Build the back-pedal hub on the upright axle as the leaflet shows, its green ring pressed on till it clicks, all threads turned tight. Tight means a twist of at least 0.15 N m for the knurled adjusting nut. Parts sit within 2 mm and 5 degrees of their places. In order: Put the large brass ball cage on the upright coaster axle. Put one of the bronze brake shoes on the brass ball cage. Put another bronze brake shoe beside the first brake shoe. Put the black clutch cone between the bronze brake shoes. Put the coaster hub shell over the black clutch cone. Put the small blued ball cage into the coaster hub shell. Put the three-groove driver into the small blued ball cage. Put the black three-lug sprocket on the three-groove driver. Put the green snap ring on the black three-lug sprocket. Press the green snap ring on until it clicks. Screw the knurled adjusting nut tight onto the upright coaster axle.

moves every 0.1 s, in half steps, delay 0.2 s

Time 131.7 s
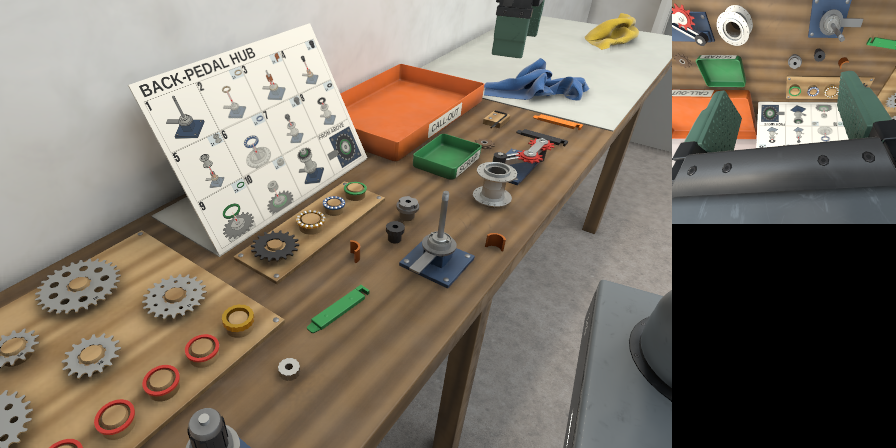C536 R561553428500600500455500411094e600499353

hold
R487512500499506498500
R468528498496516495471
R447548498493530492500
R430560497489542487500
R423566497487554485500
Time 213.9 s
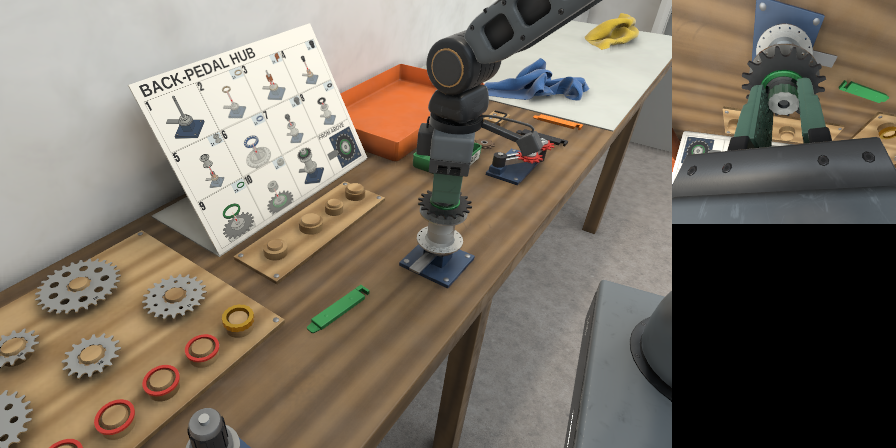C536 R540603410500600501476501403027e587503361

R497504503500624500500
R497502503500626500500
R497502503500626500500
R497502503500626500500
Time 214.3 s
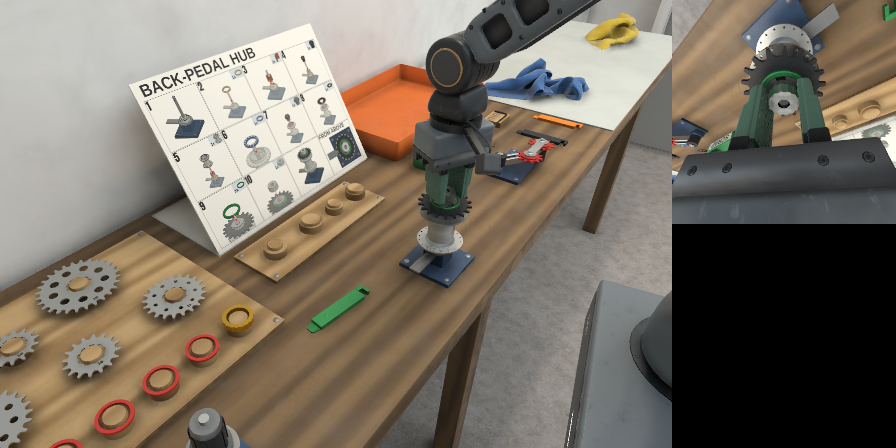C536 R539603410500600500405500469026e587503361

R497502503502626499500
R497502503502626499500
R497502503503624501500
R497502503501624502500
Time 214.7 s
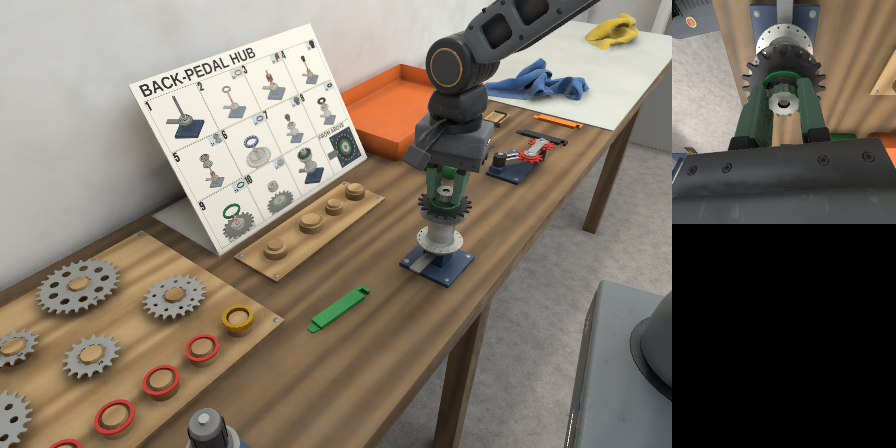C536 R540603410501600500417501555026e587503362

R497502503500624500500
R497504503500618500510
R497504503500576500504
R493502504500530500500
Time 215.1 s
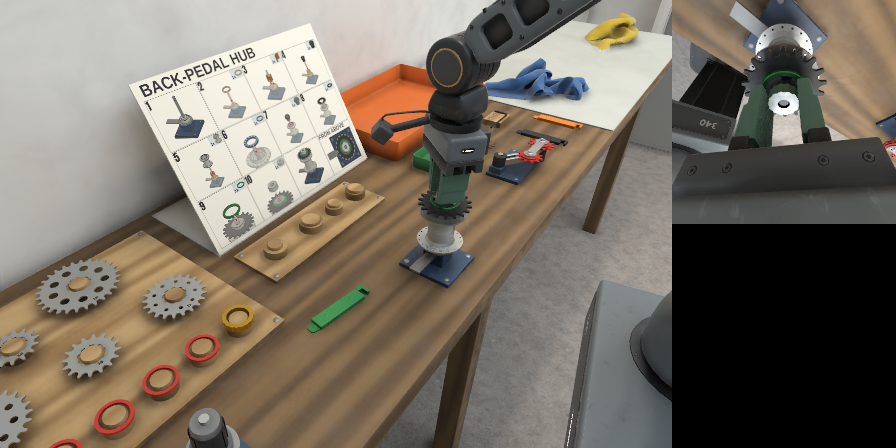C536 R540603410500600500490500599026e587503361

R475502508
R463500510
R470498504
R488498495
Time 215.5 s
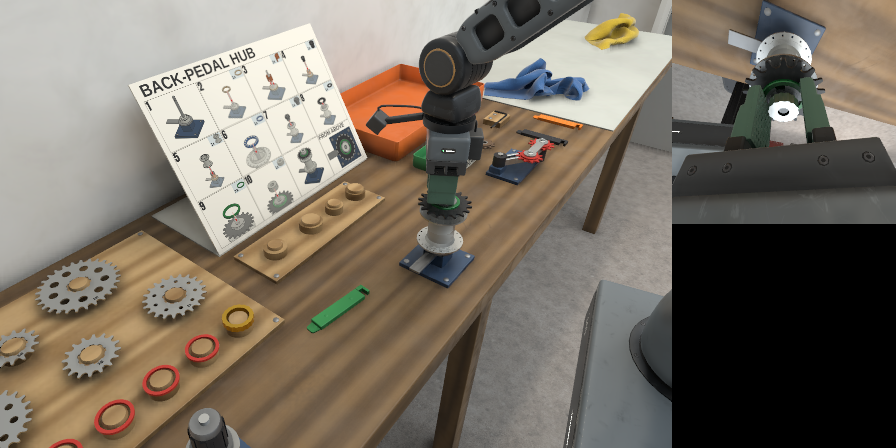C536 R536603411500600499513501599031e586503363

R519498488
R541498485
R553500489
R553500494500502500500
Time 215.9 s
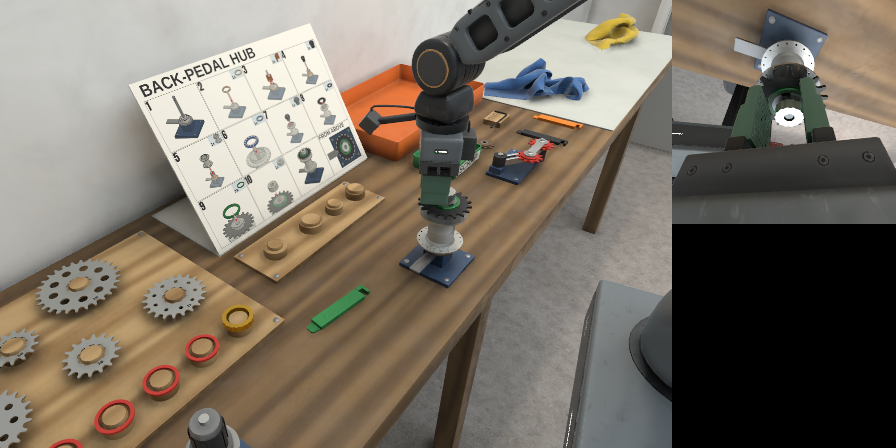C536 R536603410500600500513500599031e585504363

R536500501
R511500509
R482500514
R459500515
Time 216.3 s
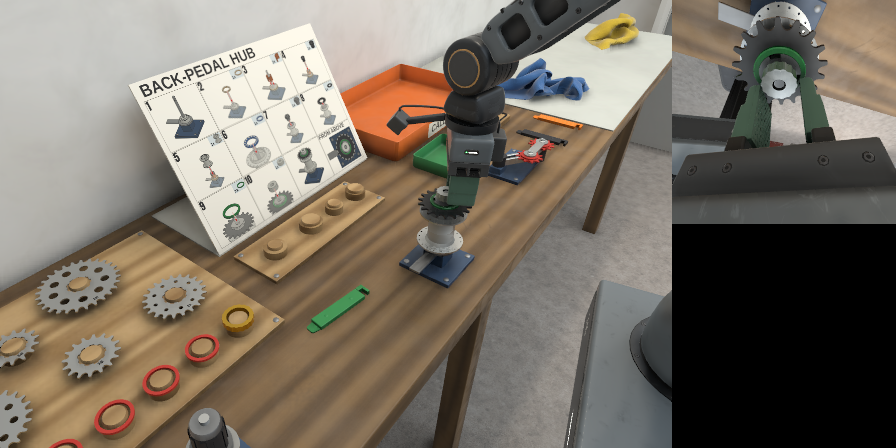C536 R545603410500600500513500599030e590502359

R446500515
R445500511
R463500503
R488500495
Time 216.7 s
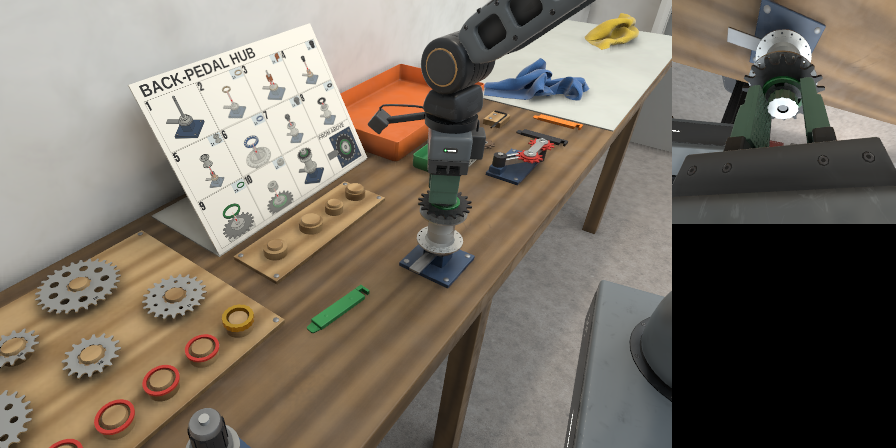C536 R537603411500600499513501599031e586503362

R519500488
R541500485
R551500490
R553500494
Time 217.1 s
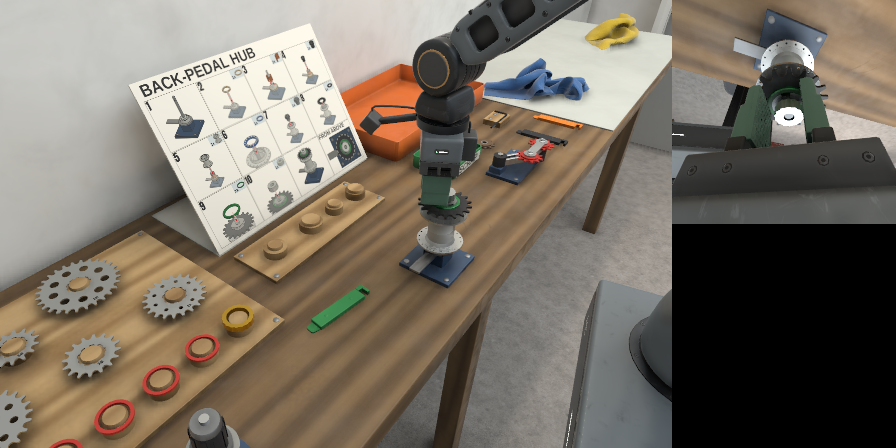C536 R535603410500600500513500599031e585504363

R534500502
R511500509
R482500514
R459500515
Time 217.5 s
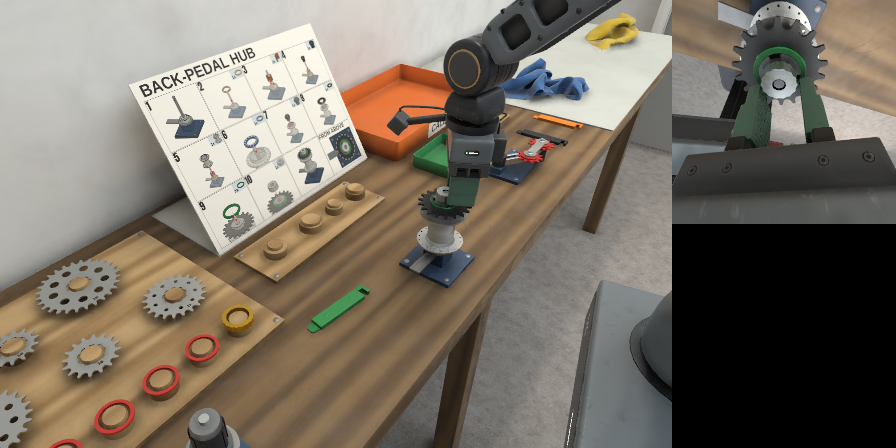C536 R545603410500600500513500599030e590502360

R444500516
R445500511
R463500503
R488500495
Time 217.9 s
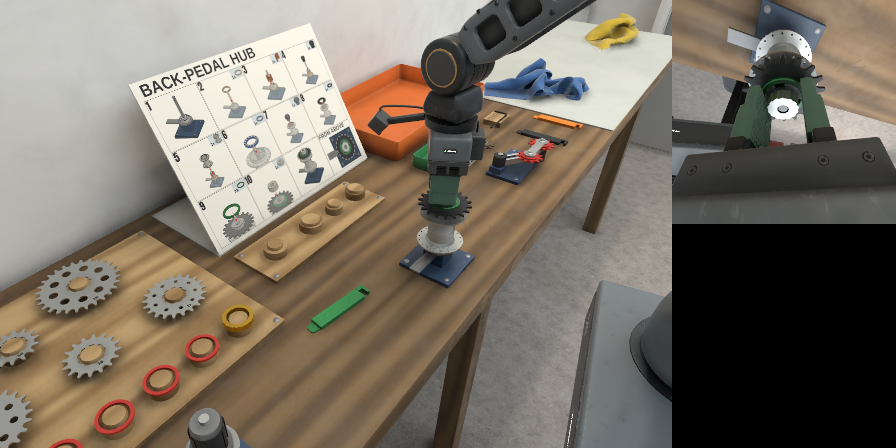C536 R537603411500600499513501599031e586503363

R518500486
R537500486
R530500496
R516498503
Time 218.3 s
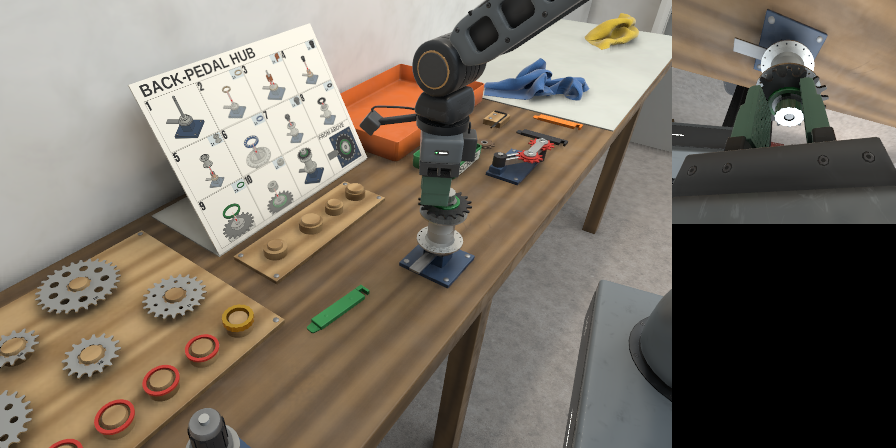C536 R536603410500600500513500599031e585504363

hold
hold
hold
R477502505
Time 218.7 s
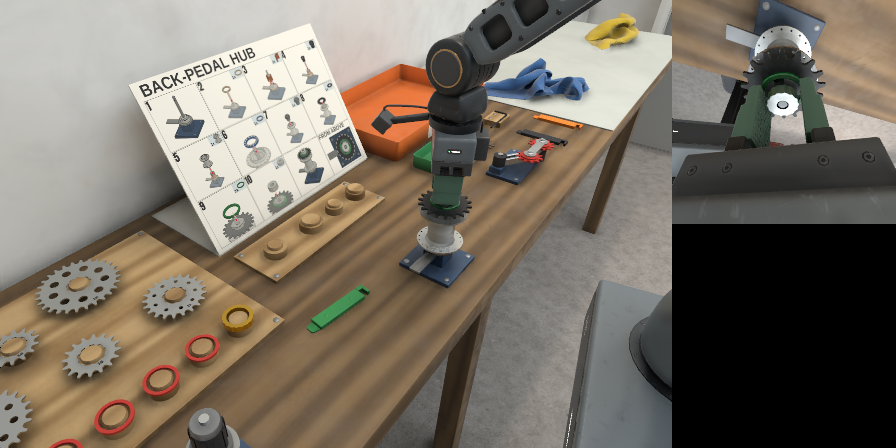C536 R539603410500600500513500599030e587503361

R459502509
R465502503
R489500493
R520498485
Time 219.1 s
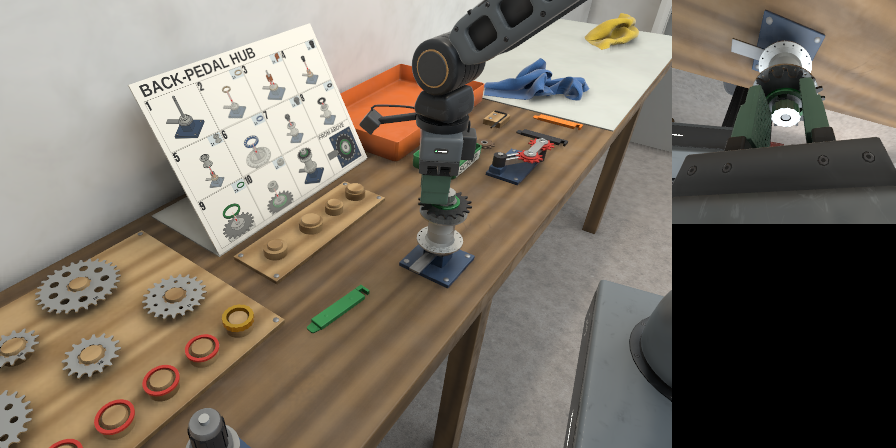C536 R534603411500600500513500599030e584504363

R541500485
R555500487
R554500491
R535500499
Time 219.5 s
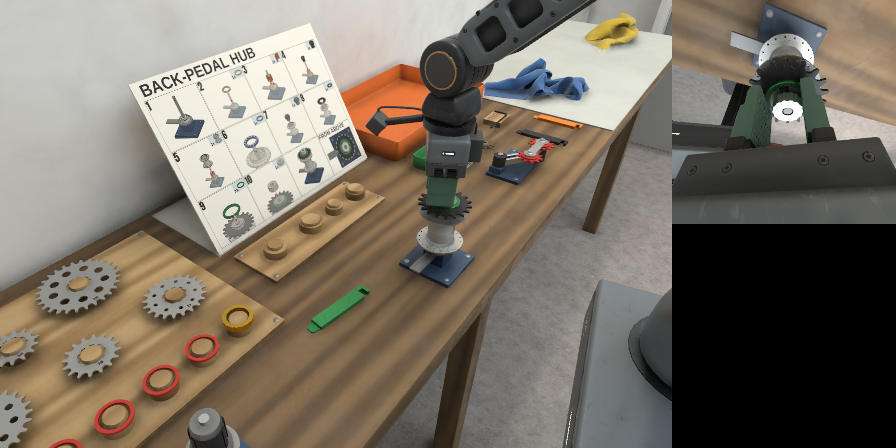C536 R539603410500600501513499599031e586503362

R513500506
R482500514
R459500515
R445500513
